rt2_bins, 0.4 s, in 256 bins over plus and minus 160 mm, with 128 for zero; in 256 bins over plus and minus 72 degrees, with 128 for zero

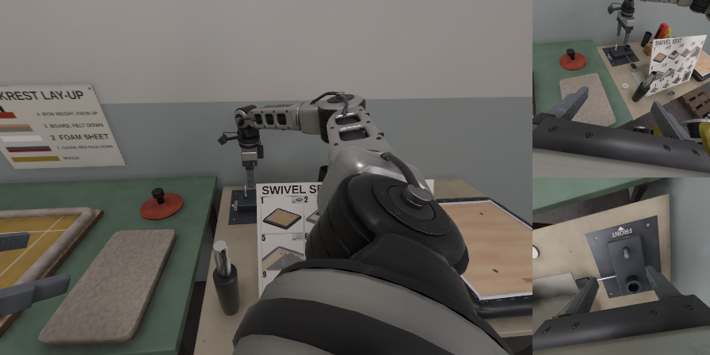R 392 -600 885, 0 0 -100, 50 -87 0, 83. L 399 -94 1058, -6 -81 -58, -100 7 0, 110. Base. Head -64 33. Camera 79 -80 1279, 37 -75 -55, -90 -44 0

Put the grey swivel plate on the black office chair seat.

0 113 106 112 128 128 128 0 128 128 128 128 128 128 0 128 128 128 128 128
